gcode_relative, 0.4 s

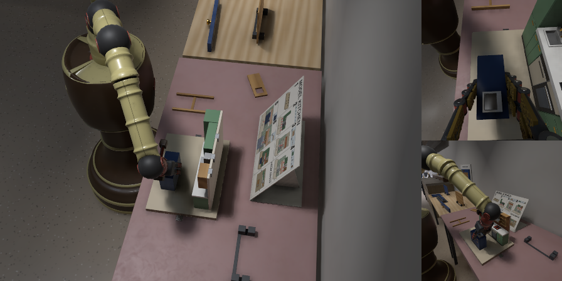R 303 -555 90, 11 54 -83, 98 -19 0, 53. Base. Camera 476 -1524 1511, -1 61 -79, 100 -2 -2

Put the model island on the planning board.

G91 G1 X0.0 Y-0.8 Z2.2 A0.1 B0.2 C0.0 S68.1
